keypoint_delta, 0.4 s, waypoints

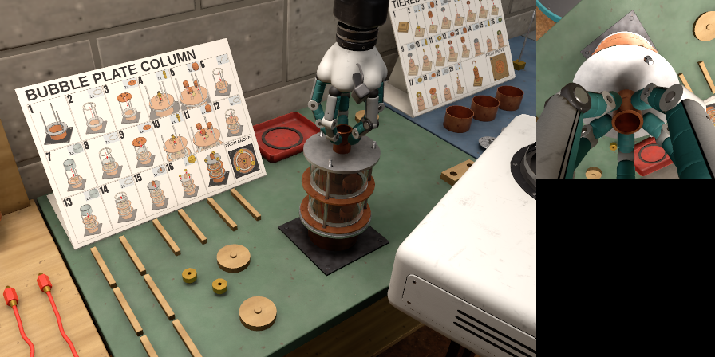R 126 445 727, -2 100 0, -57 -1 82, 29, tips 0 -20 146, 21 -6 147, 14 19 147, -13 19 146, -20 -5 146. Base. Camera 679, 0 60 80, 100 0 0

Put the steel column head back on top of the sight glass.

R494457497508501491493501508t500495500i504498499m502503499r496505500l494497500
